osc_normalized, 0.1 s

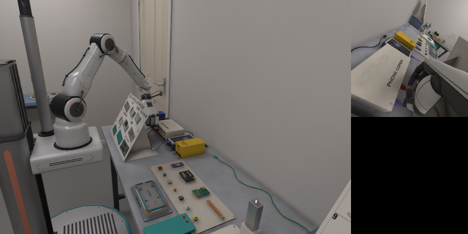R 533 166 53, 2 2 -100, -8 -100 -3, 2, tips 23 50 155, 27 84 157, 9 64 89, -14 61 80, -31 59 73. Base. Camera 96 -1029 590, 42 84 -33, 90 -44 4

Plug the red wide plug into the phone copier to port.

[-0.036, 0.000, 0.012, -0.010, -0.003, 0.020, 0.85, 0.003, -0.014, 0.000, -0.006, 0.012, 0.000, 0.000, -0.009, 0.032, 0.001, -0.008, 0.016, 0.001, -0.009, 0.022, 0.000, 0.000, 0.000]
